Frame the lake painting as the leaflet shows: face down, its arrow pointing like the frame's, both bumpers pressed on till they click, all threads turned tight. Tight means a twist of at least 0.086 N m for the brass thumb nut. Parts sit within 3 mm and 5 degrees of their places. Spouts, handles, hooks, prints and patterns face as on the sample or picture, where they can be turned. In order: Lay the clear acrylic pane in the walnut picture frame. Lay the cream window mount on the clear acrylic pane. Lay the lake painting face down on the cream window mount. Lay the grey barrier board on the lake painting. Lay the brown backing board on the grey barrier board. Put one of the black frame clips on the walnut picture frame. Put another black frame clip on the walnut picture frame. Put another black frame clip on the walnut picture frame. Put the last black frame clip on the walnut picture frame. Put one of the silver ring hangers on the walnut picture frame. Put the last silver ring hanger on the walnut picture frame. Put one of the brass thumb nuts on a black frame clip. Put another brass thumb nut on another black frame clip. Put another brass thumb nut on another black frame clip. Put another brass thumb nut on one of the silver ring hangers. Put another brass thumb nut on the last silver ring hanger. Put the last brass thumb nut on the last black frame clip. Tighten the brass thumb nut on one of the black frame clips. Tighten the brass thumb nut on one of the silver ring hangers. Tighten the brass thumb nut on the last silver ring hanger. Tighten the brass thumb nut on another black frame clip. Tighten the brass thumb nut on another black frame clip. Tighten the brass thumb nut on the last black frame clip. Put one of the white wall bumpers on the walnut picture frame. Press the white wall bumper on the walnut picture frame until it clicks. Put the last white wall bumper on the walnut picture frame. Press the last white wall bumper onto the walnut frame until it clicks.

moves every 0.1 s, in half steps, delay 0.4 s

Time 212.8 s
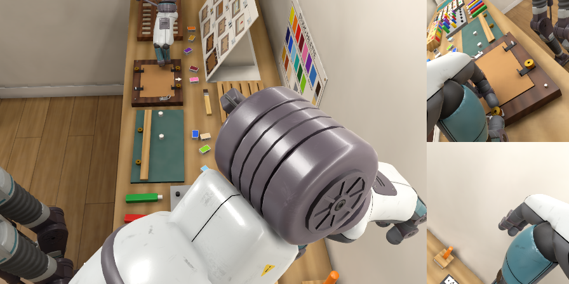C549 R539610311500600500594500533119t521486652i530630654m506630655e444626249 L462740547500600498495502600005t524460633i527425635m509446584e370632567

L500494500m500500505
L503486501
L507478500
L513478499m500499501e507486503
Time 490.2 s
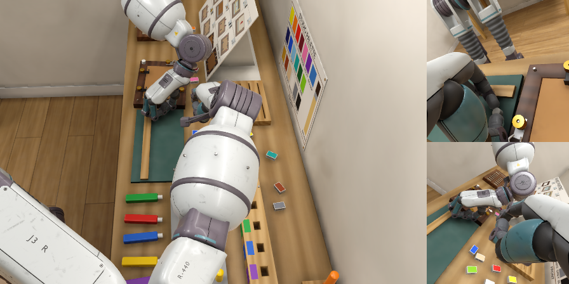C549 R503695434497599514481486597000t544596617i540636649m507550580e482651294 L465744485498600498577503564000t525457632i527427634m509446591e407641552

Li501504499m500500496
Lt501495499m500500496
L500500500i501505499m500500496
L500496500
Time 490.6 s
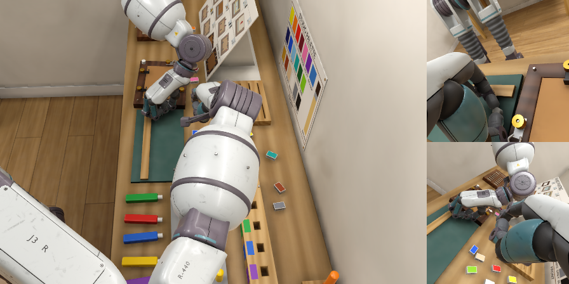C549 R503695434497599514481486597000t544596617i540636649m507550580e482651294 L465744485498600499577502564000t524456632i527428634m509446586e407641552

L498490501t501494498m500499497
L498482501
L491474505500498500500i501506497m500498498
L480468510500494500500
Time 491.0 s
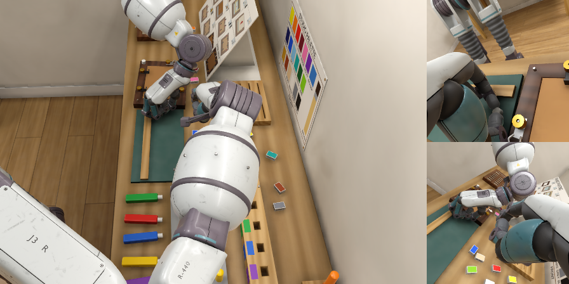C549 R503695434497599514481486597000t544596617i540636649m507550580e482651294 L465743485498600499577502564000t524456633i527428635m509446581e407641552

L467468518500490500500
L454474524500488500500
L445486529500486500500
L444498527498486501500
